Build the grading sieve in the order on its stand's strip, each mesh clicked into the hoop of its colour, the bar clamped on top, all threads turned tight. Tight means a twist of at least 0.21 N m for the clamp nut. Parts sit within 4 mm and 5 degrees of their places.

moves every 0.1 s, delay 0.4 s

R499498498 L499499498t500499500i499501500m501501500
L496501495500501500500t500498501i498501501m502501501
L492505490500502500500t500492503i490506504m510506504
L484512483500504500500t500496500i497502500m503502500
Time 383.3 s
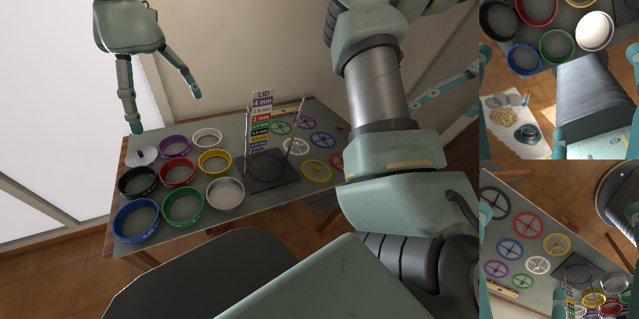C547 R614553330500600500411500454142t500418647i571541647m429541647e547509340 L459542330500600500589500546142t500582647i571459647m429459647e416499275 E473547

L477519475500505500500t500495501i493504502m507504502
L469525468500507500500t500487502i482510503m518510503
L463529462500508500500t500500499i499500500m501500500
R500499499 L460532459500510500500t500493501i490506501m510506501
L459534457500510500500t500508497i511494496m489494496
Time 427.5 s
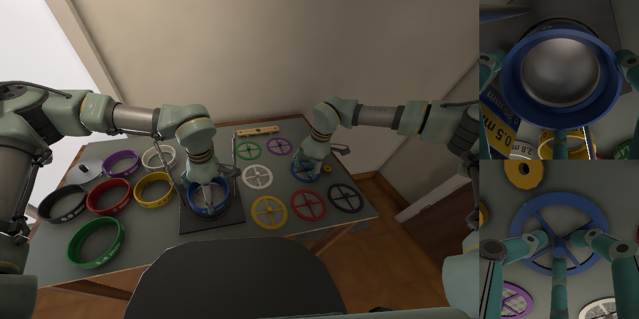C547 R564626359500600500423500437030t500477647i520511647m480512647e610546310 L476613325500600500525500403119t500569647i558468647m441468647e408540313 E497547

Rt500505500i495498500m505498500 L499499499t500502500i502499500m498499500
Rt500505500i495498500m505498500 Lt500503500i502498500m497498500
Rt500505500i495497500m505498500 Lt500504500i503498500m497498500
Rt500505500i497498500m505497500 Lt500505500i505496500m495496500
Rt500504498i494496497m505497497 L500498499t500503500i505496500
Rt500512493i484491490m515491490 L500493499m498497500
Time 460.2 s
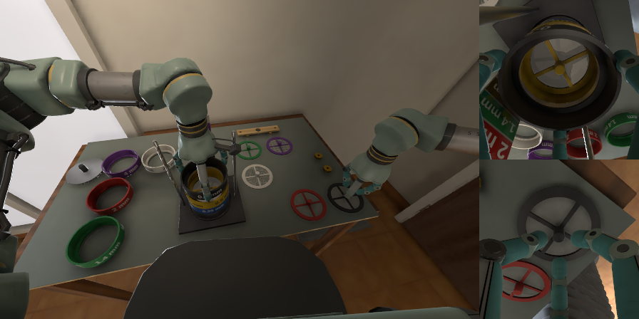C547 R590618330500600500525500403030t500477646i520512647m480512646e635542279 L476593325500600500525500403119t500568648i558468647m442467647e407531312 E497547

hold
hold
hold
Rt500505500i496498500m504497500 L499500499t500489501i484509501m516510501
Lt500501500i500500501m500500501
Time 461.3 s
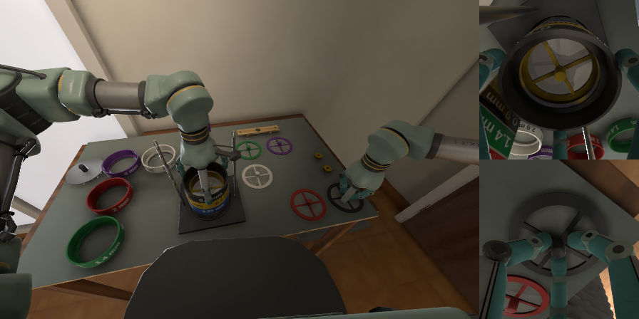C547 R590626330500600500525500403022t500482646i517510647m484509647e635545280 L476598325500600500525500403123t500571647i560467647m440467647e407534312 E497547

Rt500505498i496497497m505497497 L499466498m499499500
R499498499t500514494i486492491m515491491 L499454499
R499491499t500520490i478488484m524486485 L499442499
R498481499t500516492i482490488m520488488 L499435499
R496468499m519488488 L499431498
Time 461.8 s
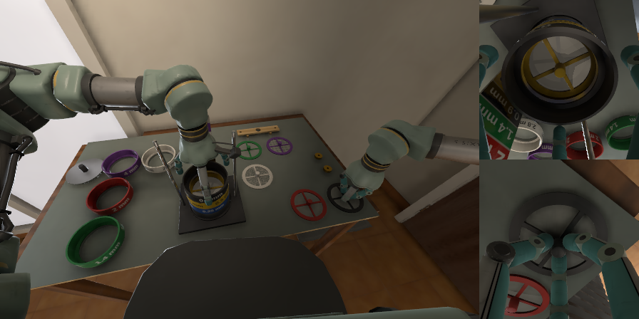C547 R590626330500600500525500403014t500484647i512507647m487508647e635545280 L476595325500600500525500403137t500577647i567462647m434462647e407532312 E497547

R493459498e497483501 L498433498
R484455498 L494440496
R475455498 L488451493
R463456498 L478463489
R454456497 L469474486
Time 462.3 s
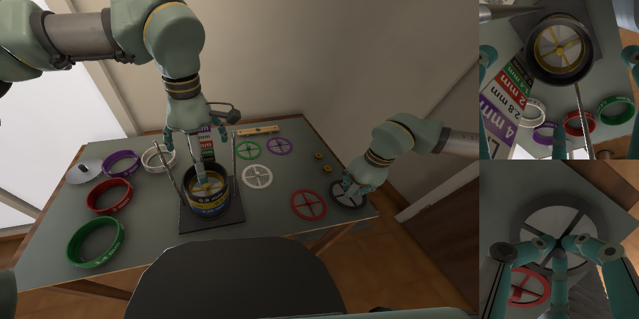C547 R589619330500600500525500403010t500487646i510506646m488508646e635544279 L476569325500600500525500403138t500577647i567462647m433462647e408517307 E497547

R448455497 L457484481
R446455497 L447492476
R446455497e468468530 L440497472
R446455496 L437500470
R446456496 L436504470
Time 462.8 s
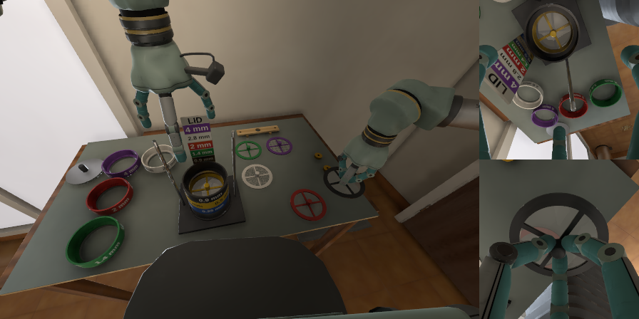C547 R576601329500600500525500403010t500487646i510506646m488508646e631535284 L468552321500600500525500403138t500577647i567462647m433462647e404505298 E497547

R446456496i482491489 L436510471
R446456497 L439520472
R446456497 L444531474
R447456497 L451542477
R447456497 L458550480
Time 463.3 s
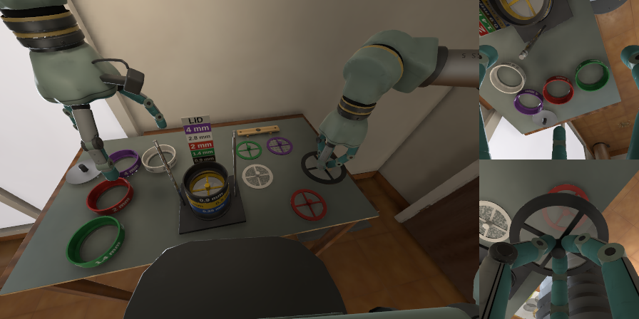C547 R554583328500600500525500403010t500487646i510506646m488508646e619521296 L444551310500600500525500403138t500577647i567462647m433462647e384508282 E497547

R447456496 L464556483
R446457496 L469559485
R445460496 L472562485
R443464497 L473562486
R440470496i482492489m519488487 L474562486
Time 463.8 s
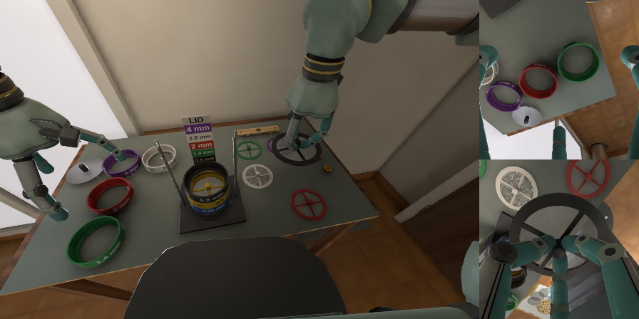C547 R534566328500600500525500403010t500487646i510506646m488508646e600508305 L423565301500600500525500403138t500577647i567462647m433462647e366522264 E497547

R438476496 L475560487
R437483496 L478555488
R439491496 L482548490
R446500497 L488537493
R454509497 L494526496
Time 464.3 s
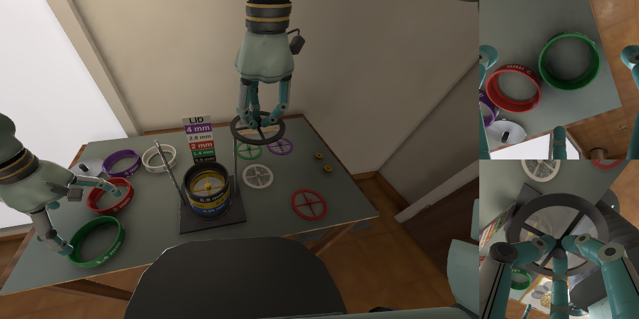C547 R507549326500600500525500403010t500487646i510506646m488508646e577497308 L409594295500600500525500403138t500577647i567462647m433462647e358540250 E497547

R465520498 L498514498
R473530498
R483543498
R490554498 L501499499
R496561498i483492490
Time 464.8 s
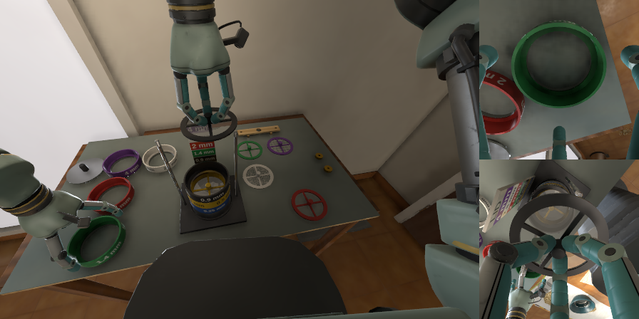C547 R483548325501600500525499403010t500487646i510506646m488508646e554495310 L403612292500600500525500403138t500577647i567462647m433462647e356549241 E497547

R500563499
R501558499
R502550499
R501538498t500516491i481492489m521487486
R501526498t500515492i483493490m520487487
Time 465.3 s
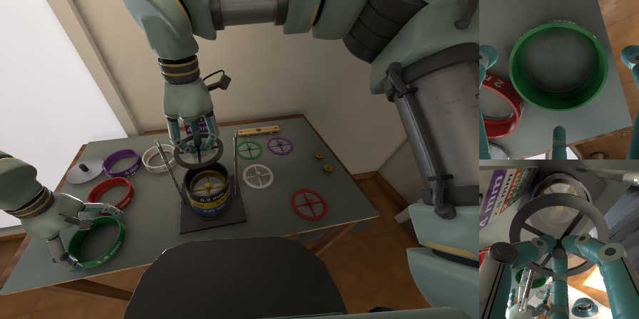C547 R477566325500600500525500403010t500487646i510506646m488508646e547505317 L403613292500600500525500403138t500577647i567462647m433462647e356550240 E497547

R501514498
hold
R502501499
hold
hold
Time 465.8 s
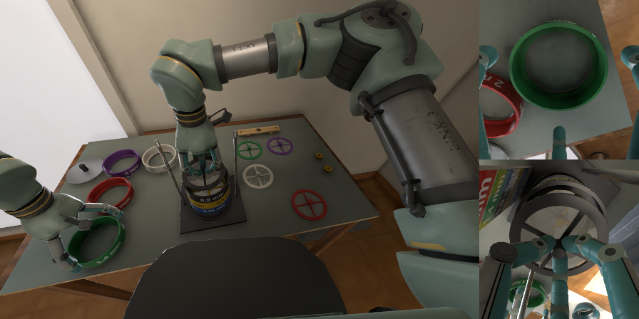C547 R476587325500600500525500403010t500487646i510506646m488508646e546518323 L403613292500600500525500403138t500577647i567462647m433462647e356550240 E497547

hold
hold
hold
R503499499 L503498499
hold
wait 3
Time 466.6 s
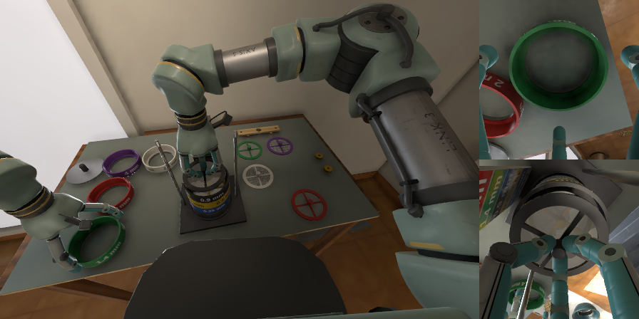C547 R477588325500600500525500403010t500487646i510506646m488508646e546519323 L403613292500600500525500403138t500577647i567462647m433462647e356550240 E497547

R502503498 L501504499
R502508498 L501510499
R502512498 L501516499
R502514499 L501519499
R501514499 L501517500
R501514499 L501514499
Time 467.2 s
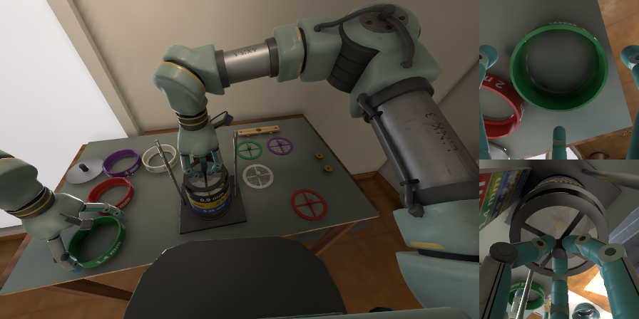C547 R477588325500600500525500403010t500487646i510506646m488508646e547519323 L403613292500600500525500403138t500577647i567462647m433462647e356550240 E497547

R501513499
R501513499 L501503499
R501513499i483494491m520487486
R501513498
R501512499
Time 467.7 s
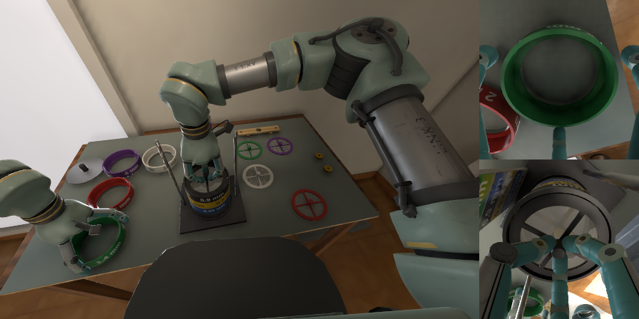C547 R477594325500600500525500403010t500487646i510506646m488508646e547523325 L403620292500600500525500403138t500577647i567462647m433462647e356551241 E497547

R502515499t501517490i480492488m522486484
R502517499t500519490i478486484m523485484
Rt500520488i476485482m525484482
R501516499
hold
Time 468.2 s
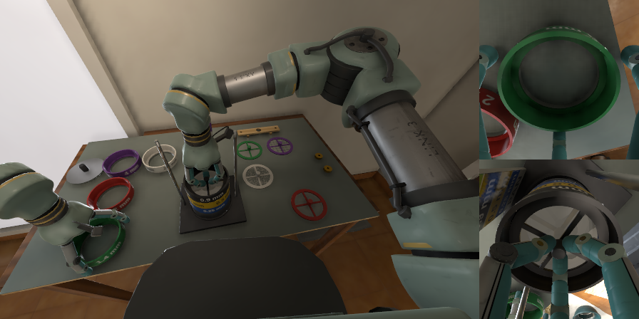C547 R477599325500600500525500403010t500487646i510507646m489508646e546525326 L403622292500600500525500403138t500577647i567462647m433462647e356551242 E497547

R501511499
R501506499
R501501499
R501497498
R501495498
hold
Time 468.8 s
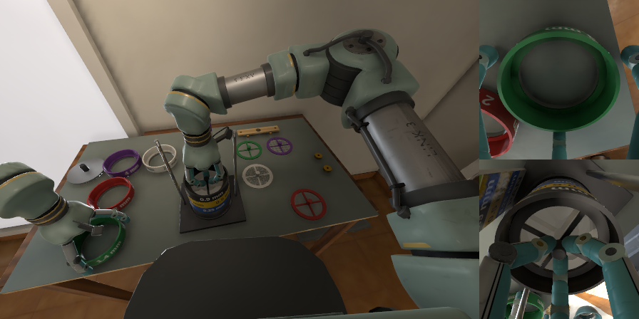C546 R477599326499600501525501403010t500488645i510506645m489508645e546526327 L403622293500600500525500403138t500577647i567462647m433462647e355552243 E497547

R502495498t500518490i478488485m522486485
Rt500514493i483490489m518488489
hold
hold
Rt500515492
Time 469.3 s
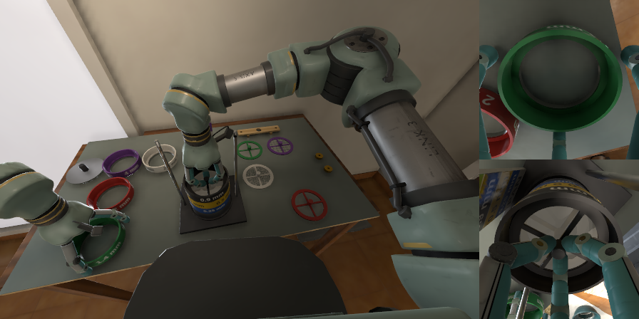C547 R477598325500600500525500403010t500488646i510506645m489508646e546525325 L403622292500600500525500403138t500577647i567462647m433462647e356551241 E497547

hold
R501499499
R501501499
R501502499
R501502499
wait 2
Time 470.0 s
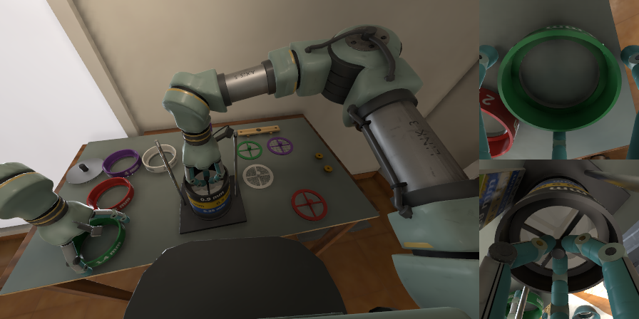C547 R477598325500600500525500403010t500487646i510506646m489508646e547525325 L403622292500600500525500403138t500577647i567462647m433462647e356551241 E497547

Rt500508496i491495495m510494495 Lt500491500i493503500m506503500
Rt500501500i499500500m501500500 Lt500488500i490505500m509505500
Rt500498500i501501500m499501500 Lt500490499i491505499m509505499
Rt500497500i502501500m498501500 Lt500497499i491505499m509505499
Rt500496500i503501500m497502500 Lt500498502i491506502m509505502
R501498499t500493500i507504500m493503500 Lt500487503i479512503m521512503
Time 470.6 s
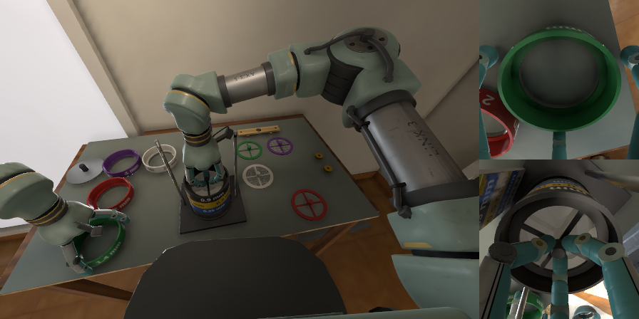C547 R477599325500600500525500403010t500487646i511506646m489508646e546525326 L403622292500600500525500403134t500575647i565463647m435463647e356551241 E497547

R501491499t500492500i508505500m492503500 Lt500477503i469517501m531517502
R501481499t500492500m492503500
R501466499t500497500i503502500m498501500 Lt500478501m530516500
R501454499t500500501i500500501m500500501 L501497499
R501441499 L501490499m530517500
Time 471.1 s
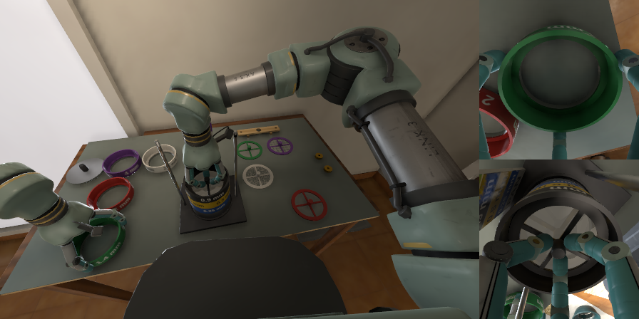C547 R477599325500600500525500403019t500482646i514508646m485510646e546525326 L403622292500600500525500403120t500569648i559467647m441467647e356551242 E497547

R501434498t500501500m501499500 L501481499
R501430498 L503467499
R502431499 L506456501
R504439503 L513447505
R507449509 L521442508e506476527
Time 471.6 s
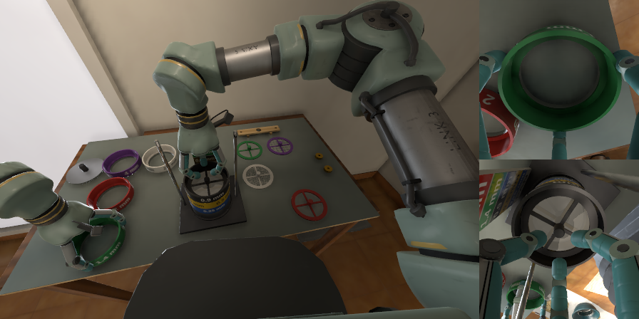C547 R477585325500600500525500403031t500476647i520512647m480512647e547516322 L403621292500600500525500403119t500568648i558467647m441467648e356551241 E497547

R511462517 L529440511e509468536
R515473526 L534440514
R521485537 L536441514
R526495546 L537441514
R530507553 L537441514
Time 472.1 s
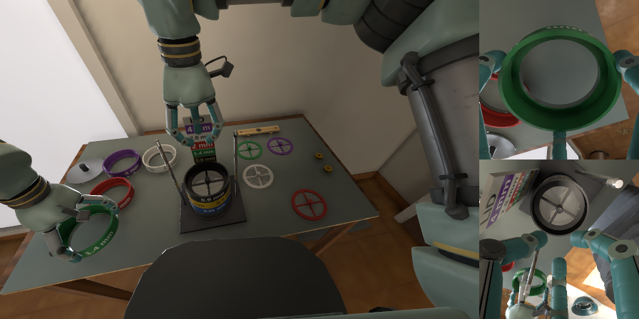C546 R478558326500600500525500403030t500477646i520511647m480512646e548501314 L407604294500600500525500403119t500568648i558467647m441467648e357547245 E497547

R532517555 L537441514
R531528553 L537442514
R529538550 L537442514
R525547544 L538442514
R523552539 L539442515
